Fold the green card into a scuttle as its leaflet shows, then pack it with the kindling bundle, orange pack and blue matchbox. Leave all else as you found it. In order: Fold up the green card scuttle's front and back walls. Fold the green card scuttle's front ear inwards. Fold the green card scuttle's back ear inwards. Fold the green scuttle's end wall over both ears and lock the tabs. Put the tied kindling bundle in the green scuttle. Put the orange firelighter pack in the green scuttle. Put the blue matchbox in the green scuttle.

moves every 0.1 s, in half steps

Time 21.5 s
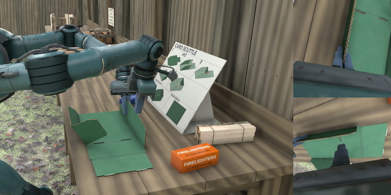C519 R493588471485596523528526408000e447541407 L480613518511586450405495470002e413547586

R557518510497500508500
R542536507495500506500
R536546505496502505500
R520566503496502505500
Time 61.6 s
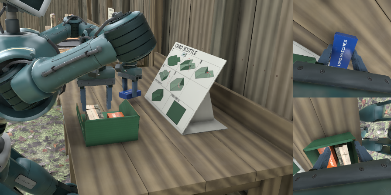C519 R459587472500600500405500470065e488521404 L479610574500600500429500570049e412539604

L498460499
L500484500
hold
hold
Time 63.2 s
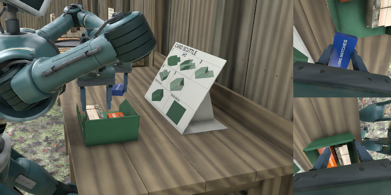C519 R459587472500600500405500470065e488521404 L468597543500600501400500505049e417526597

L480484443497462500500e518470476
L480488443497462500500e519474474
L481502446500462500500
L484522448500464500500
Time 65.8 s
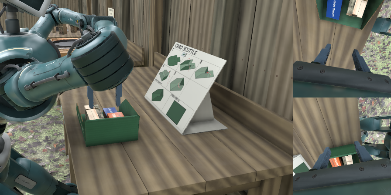C519 R468577453500600500405500470065e478528379 L440584553501600500405501469059e386528606

L452472547e430544513
L474484528
hold
hold
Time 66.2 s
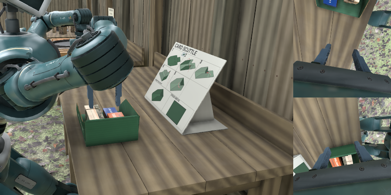C519 R468577453500600500405500470065e478528379 L434580559500600500405500469059e377535608

L500502500500500500500
hold
hold
hold
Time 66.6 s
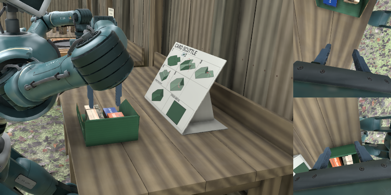C519 R468577453500600500405500470065e478528379 L434580559500600500405500469059e377535608

hold
hold
hold
hold
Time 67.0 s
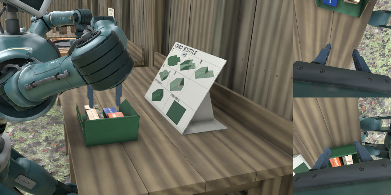C519 R468577453500600500405500470065e478528379 L434580559500600500405500469059e377535608

hold
hold
hold
hold
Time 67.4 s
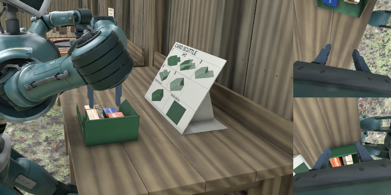C519 R468577453500600500405500470065e478528379 L434580559500600500405500469059e377535608

done
